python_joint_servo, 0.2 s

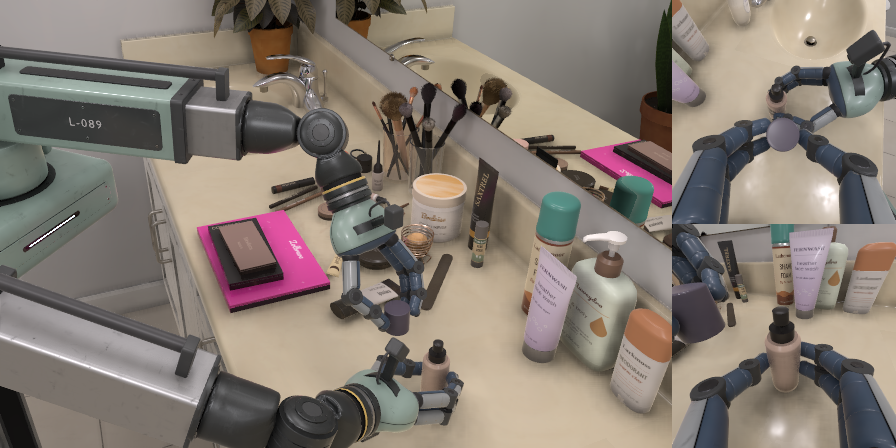R joints -15 71 197 78 -50 -8, 693 199 45, 33 87 -36, 94 -35 0, 27, tips 0 -22 145, 12 22 147, -12 22 146. L joints 16 87 48 29 -62 37, 629 226 113, 53 -29 -79, -48 -88 0, 26, tips 0 22 145, 12 -22 146, -12 -22 146. Torso joints 645. Camera 820 -417 668, -33 78 -53, 92 39 0
right.servo_j([-0.270, 1.239, 0.197, 1.364, -0.881, -0.134])
right.gripper.move(0.027)
right.move_thumb(0.000, -0.022, 0.145)
right.move_index(0.012, 0.022, 0.147)
right.move_middle(-0.012, 0.022, 0.146)
left.servo_j([0.277, 1.513, 0.048, 0.509, -1.074, 0.643])
left.gripper.move(0.026)
left.move_thumb(0.000, 0.022, 0.145)
left.move_index(0.012, -0.022, 0.146)
left.move_middle(-0.012, -0.022, 0.146)
torso.move(0.645)

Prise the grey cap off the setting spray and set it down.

right.gripper.move(0.013)
right.move_thumb(0.000, -0.001, 0.137)
right.move_index(0.012, 0.005, 0.141)
right.move_middle(-0.012, 0.006, 0.141)
left.servo_j([0.299, 1.406, 0.037, 0.548, -0.995, 0.559])
left.gripper.move(0.012)
left.move_thumb(0.000, 0.008, 0.140)
left.move_index(0.012, -0.011, 0.143)
left.move_middle(-0.012, -0.011, 0.143)
